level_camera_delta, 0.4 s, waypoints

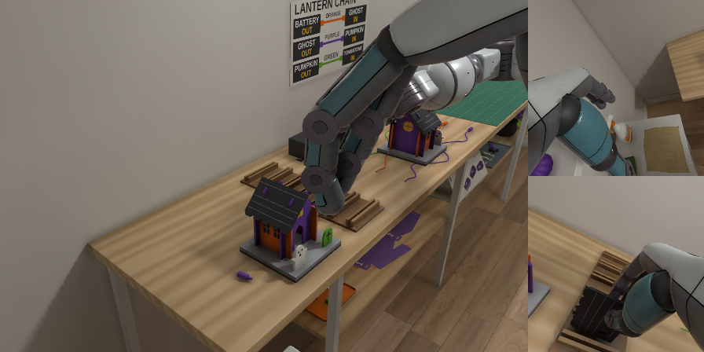R 186 531 1064, -18 98 -4, -72 -10 69, 13, tips 22 41 153, 30 75 154, 6 75 155. L 114 143 241, 0 100 0, 94 0 -34, 119, tips 21 14 152, 30 -130 154, 6 -130 154. Base. Camera 667, -1 47 88, 100 2 0

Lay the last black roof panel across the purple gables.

R497495498513500488501t500500500m500501500 L500500500500500500500 B500500500
